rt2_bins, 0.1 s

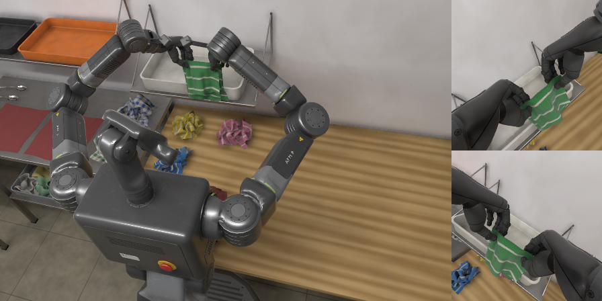R 521 -18 506, 6 26 -96, 98 16 10, 0, tips 18 45 121, 20 60 125, 4 59 125, -12 63 120, -27 56 110. L 522 76 505, 3 -26 -96, -95 28 -10, 0, tips 17 -46 121, 22 -61 125, 4 -60 124, -12 -64 120, -28 -58 110. Base. Camera -397 -377 1293, 59 23 -78, 25 -96 -10

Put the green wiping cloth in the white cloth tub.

0 136 128 127 128 128 128 253 128 128 128 128 128 128 128 128 128 128 128 128 128 128 128 136 128 127 128 128 128 253 128 128 128 128 128 128 128 128 128 128 128 128 128 128 128 128 128 128
